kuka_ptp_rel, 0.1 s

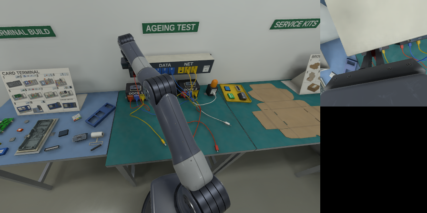R joints -22 60 16 -7 87 22, 716 238 228, 31 -1 -95, 0 -100 1, 13. Torso joints 429. Base. Head -6 47. Camera 16 146 654, 68 -7 -73, -10 -99 0

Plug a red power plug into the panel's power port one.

PTP_REL {A1 -0.17, A2 -1.30, A3 2.37, A4 -0.09, A5 -1.07, A6 0.31}
GRIP(0.0)
SET_base({forward 0.6, left 0.1, turn_left -0.03})
